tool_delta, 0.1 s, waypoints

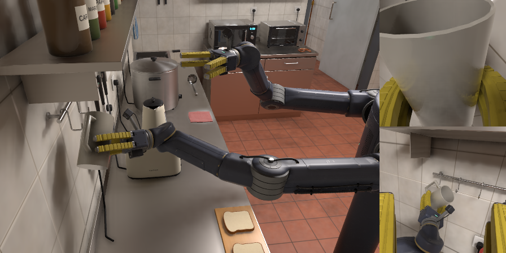R 6 298 909, -83 -3 -56, -56 0 83, 110. L -276 463 689, -82 -18 -54, -52 62 58, 79. Camera 945, 0 50 87, 100 0 0

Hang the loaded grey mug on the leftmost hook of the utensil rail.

R500499499500500500500 L506508518497498499486
